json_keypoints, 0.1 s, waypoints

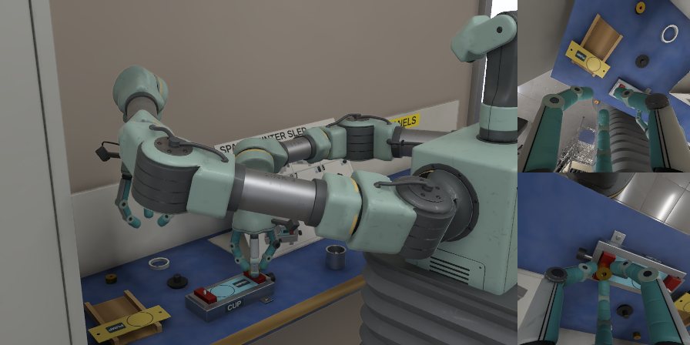R 453 155 58, 0 0 -100, 24 97 0, 23, tips 0 -20 146, 17 10 146, -17 10 146. L 513 372 220, 0 0 -100, 82 -57 0, 37, tips 0 26 146, 23 -13 146, -23 -13 147. Base. Camera -401 982 672, 67 -67 -32, -70 -71 -1
{"right": {"points": [452.7, 154.9, 177.8, 447.6, 134.1, 57.8, 457.8, 175.8, 57.8], "thumb": [0.0, -19.5, 145.9], "index": [17.0, 9.6, 146.2], "middle": [-16.6, 10.0, 146.0]}, "left": {"points": [512.9, 371.6, 340.2, 536.6, 355.5, 220.2, 489.8, 388.1, 220.2], "thumb": [0.0, 26.5, 146.5], "index": [22.6, -13.2, 146.5], "middle": [-23.4, -13.1, 146.8]}, "base": [0.0, 0.0, 0.000]}

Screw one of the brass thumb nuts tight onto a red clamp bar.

{"right": {"points": [452.6, 155.4, 177.3, 446.9, 130.8, 57.3, 458.6, 180.1, 57.3], "thumb": [0.0, -22.8, 146.3], "index": [21.0, 11.6, 146.2], "middle": [-20.6, 12.0, 146.0]}, "left": {"points": [513.5, 372.4, 340.1, 536.7, 355.3, 220.1, 489.7, 388.6, 220.1], "thumb": [0.0, 26.6, 146.4], "index": [22.9, -13.4, 146.6], "middle": [-23.4, -13.0, 146.9]}, "base": [-0.1, 0.3, 0.000]}
